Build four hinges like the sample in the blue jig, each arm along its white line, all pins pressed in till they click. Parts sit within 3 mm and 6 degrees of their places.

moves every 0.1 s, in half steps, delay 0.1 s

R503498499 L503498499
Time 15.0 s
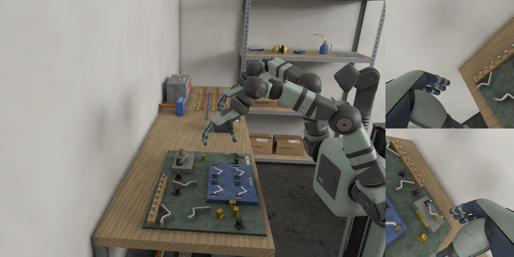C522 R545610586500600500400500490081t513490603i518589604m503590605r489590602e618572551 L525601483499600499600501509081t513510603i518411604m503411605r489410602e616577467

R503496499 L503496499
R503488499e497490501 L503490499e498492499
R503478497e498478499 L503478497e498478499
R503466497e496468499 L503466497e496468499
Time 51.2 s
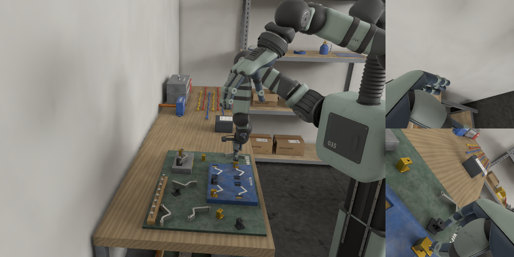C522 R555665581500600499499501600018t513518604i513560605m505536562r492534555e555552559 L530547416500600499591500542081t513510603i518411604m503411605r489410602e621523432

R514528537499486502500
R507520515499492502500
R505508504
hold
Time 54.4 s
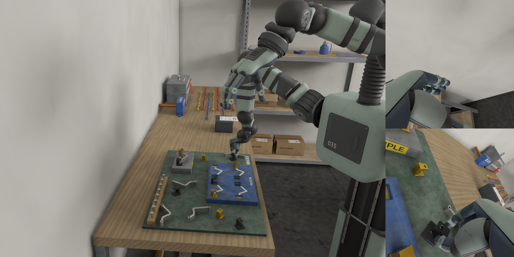C522 R554668588502600502459499591004t513528604i514552605m506538553r492535548e559554568 L530547416500600499591501542081t513510603i518411604m503411605r489410602e621523432

R478500490501462498500
R479498488501460498500e522494521
R482498487501460498500
R482498487501460498500
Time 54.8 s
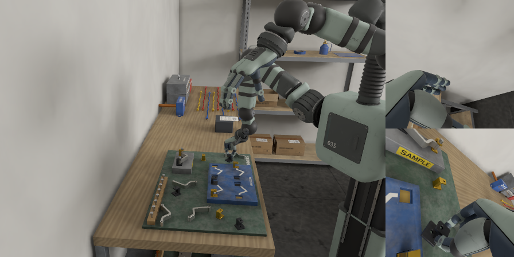C522 R548669586503600502435500576004t513528604i514552605m506538553r492536547e563551571 L529547416500600499591500542081t513510603i518411604m503411605r489410602e620523432

R482498487501460496500e498494493
R480498486500460496500e494496489
R480498484500462496500e503498503
R484498481499462497500e510500512
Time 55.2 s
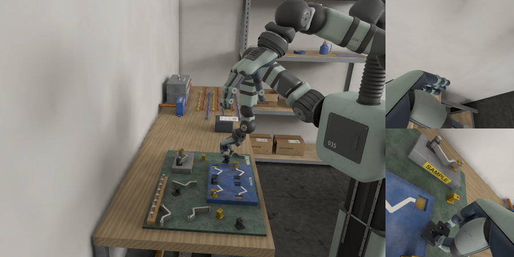C522 R543669583505600504414503550004t513528604i514552605m506538553r492536547e565550572 L529547416500600499591500542081t513510603i518411604m503411605r489410602e621523432

R487498482499460497500
R487496482499460497500
R488496481499460497500e493504495
R486498480499462497500e482506485
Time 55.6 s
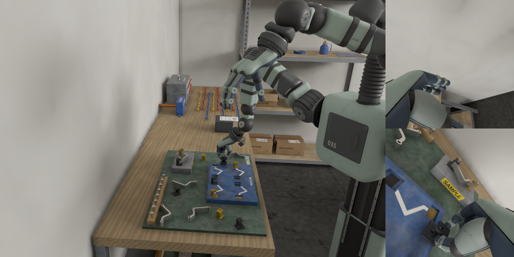C522 R540668580506600505404505527004t513528604i514552605m506538553r492536547e566550573 L530547416500600499591501542081t513510603i518411604m503411605r489410602e621523432

R486498480500462496500
R487498478500460496500
R488498481499462497500
R487498482499462497500
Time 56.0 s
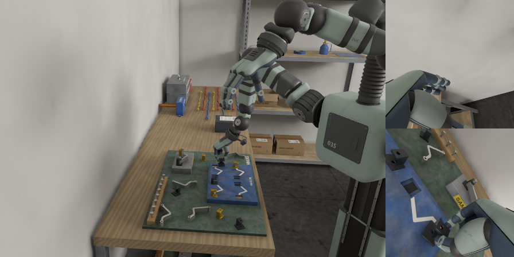C522 R537669575508599507400508497004t513528604i514552605m506538553r492536547e563551571 L529547416500600499591500542081t513510603i518411604m503411605r489410602e620523432

R488498481498462495500
R486498480498462495500
R486498480498462495500
R486496480498462495500t502510497
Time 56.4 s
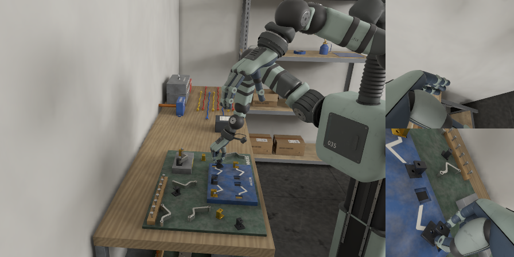C522 R533669571509599508406511469004t513528604i514552605m506538553r492536547e562551570 L530547416500600499591501542081t513510603i518411604m503411605r489410602e621523432

R488496481498462495500
R488498481497462497500
R493498480497462497500e493508497
R493496478498462495500e497506501
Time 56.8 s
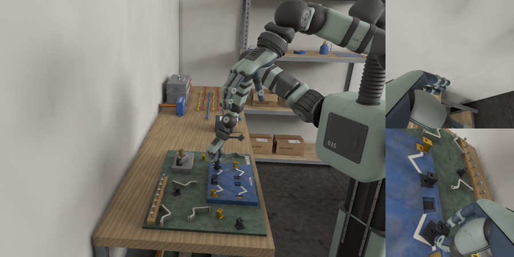C522 R530669567511599509419514443004t514528604i514552605m506538553r492536547e560553569 L530547416500600499591501542081t513510603i518411604m503411605r489410602e621523432

R495496479498462495500e494506498
R496498477498464495500e488510493
R496498477498462495500
R496498477498462495500
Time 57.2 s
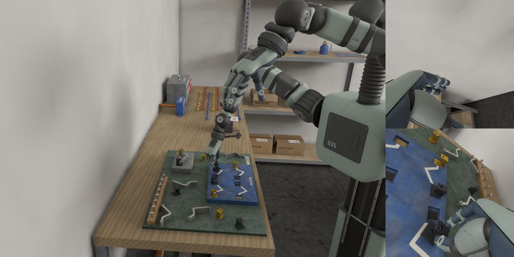C522 R529669562512599510439516422004t514528604i514552605m506538553r492536547e559554568 L530547416500600499591501542081t513510603i518411604m503411605r489410602e621523432

R498498478496464494500
R497496480496464494500
R495496479496462494500
R496498477496464494500
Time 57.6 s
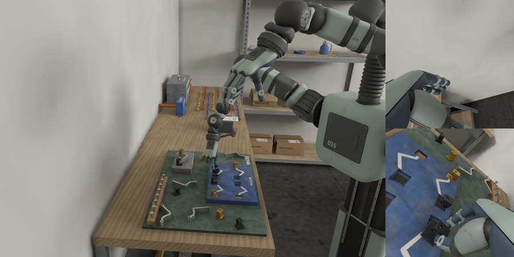C522 R527669557514598511468515406004t514528604i514552605m506538553r492536547e554557564 L530547416500600499591501542081t513510603i518411604m503411605r489410602e621523432

R497498480498466495500
R499502485498474495500
R502508490497484497500
R502506494
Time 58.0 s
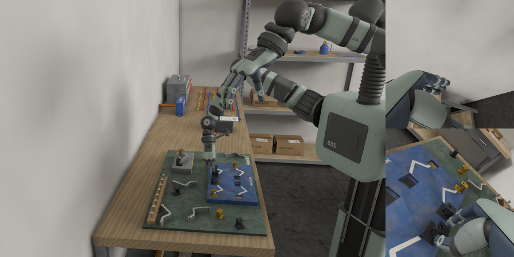C522 R527670554516598512488514402004t514528604i514552605m506538553r492536547e551560561 L530547416500600499591500542081t513510603i518411604m503411605r489410602e621523432

R503500499500498500500
hold
hold
hold
hold
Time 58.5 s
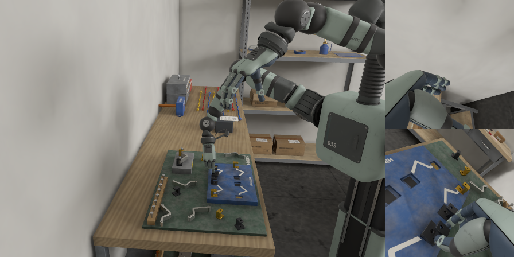C522 R527670554516598512489514402004t514528604i514552605m506538553r492536547e551561561 L530547416500600499591501542081t513510603i518411604m503411605r489410602e621523432

hold
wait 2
R501502498501502498500
R501506498501502496500
R501506498
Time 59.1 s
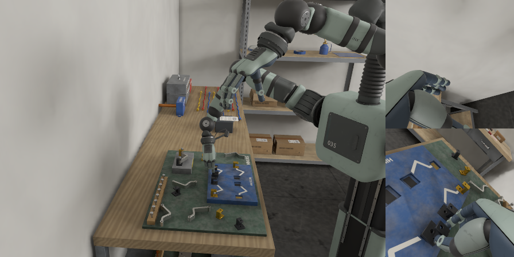C522 R526670553516598512489514402004t514528604i514552605m506538553r492536547e551561561 L530547416500600499591501542081t513510603i518411604m503411605r489410602e621523432

R501504498
R498500499
R494498498
R496498494
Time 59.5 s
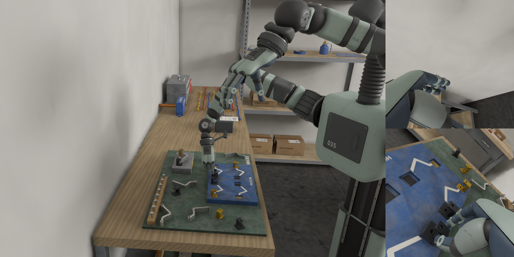C522 R525672553517598512489515402004t514528604i514552605m506538553r492536547e550563561 L530547416500600499591500542081t513510603i518411604m503411605r489410602e621523432

R501500492499500502500
R506502496495500509500
R510502502487500517500
R511502504484500520500
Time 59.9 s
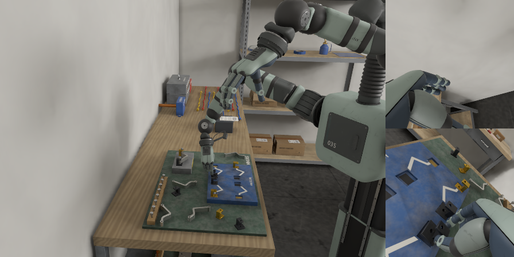C522 R525672552515598511488513401004t514528604i514551605m506538553r492536547e550563561 L530547416500600499591500542081t513510603i518411604m503411605r489410602e621523432

R509502504486500520500t500508498i500493498
R507500503491500514500t500503499i500498499
R506498500495500507500t500499500i501500500
R504498500i501500500
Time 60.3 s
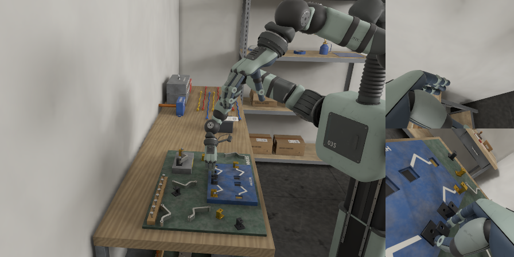C522 R526673553502600500487501401005t513527604i513552605m506538553r492536547e553565568 L530547416500600499591501542081t513510603i518411604m503411605r489410602e621523432

Ri500501500
Rt501499500
Rt501497500i500503500
Rt500494500i500505500m500499503r500499502
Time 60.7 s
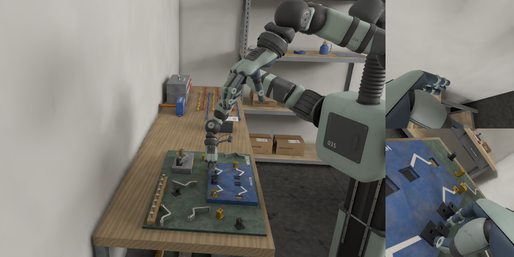C522 R526673553501600500487500401008t514525604i514554605m506538553r492536547e554565568 L530547416500600499591500542081t513510603i518411604m503411605r489410602e621523432

Rm500499506r500499504
Rt499497500i499503500m500499506r500498505
R503490499t499498500i499502500m500500505r500499505
R503476499t499498500i499502500m500500504r500499504
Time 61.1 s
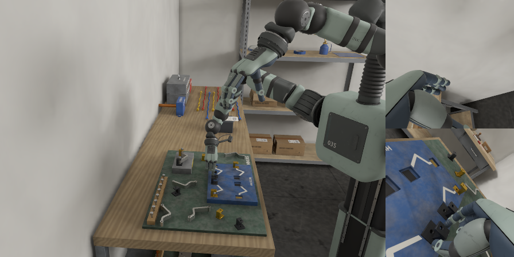C522 R526673553501600500487500401014t513520604i513558605m506537558r492534551e554565568 L530547416500600499591501542081t513510603i518411604m503411605r489410602e621523432

R506462490500504500500m500500502
R510456474500510500500i500501500m500500502
R515464450499518502500t500499500r500500501
R520480424499528502500
